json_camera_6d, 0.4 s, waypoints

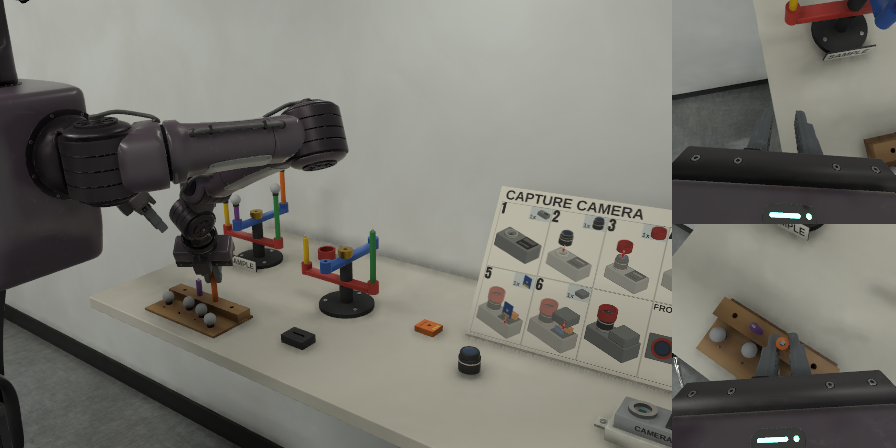R -257 109 1389, 3 59 81, 100 -2 -3, 11. L -431 2 1616, 45 69 57, 59 24 -77, 25. Base. Camera 1483, -3 -94 -33
{"right": {"position": [-0.257, 0.109, 1.389], "rotation": [0.001, -0.810, 0.587, 0.999, -0.019, -0.028], "gripper": 0.011}, "left": {"position": [-0.431, 0.002, 1.616], "rotation": [0.668, -0.683, 0.294, 0.589, 0.245, -0.770], "gripper": 0.025}, "base": [0.000, 0.000, 0.000]}

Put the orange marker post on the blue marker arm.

{"right": {"position": [-0.241, 0.059, 1.375], "rotation": [0.015, -0.810, 0.586, 0.999, -0.012, -0.043], "gripper": 0.000}, "left": {"position": [-0.431, 0.002, 1.616], "rotation": [0.668, -0.683, 0.294, 0.589, 0.245, -0.770], "gripper": 0.025}, "base": [0.000, 0.000, 0.000]}
